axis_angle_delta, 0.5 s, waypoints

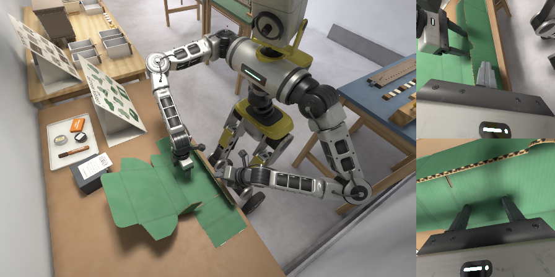R 414 -25 15, 1 0 -100, 11 99 0, 71. L 329 104 58, 27 -69 -67, -63 40 -66, 0. Base. Camera 622 378 806, -40 -47 -79, -79 62 3

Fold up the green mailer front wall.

right position: -0.2 -0.2 -1.2; rotation: -0.02 0.35 0.94 0.8; gripper: 7.1
left position: 2.8 -0.3 -1.4; rotation: 0.77 -0.23 -0.60 5.8
base: 0.0 0.0 0.0
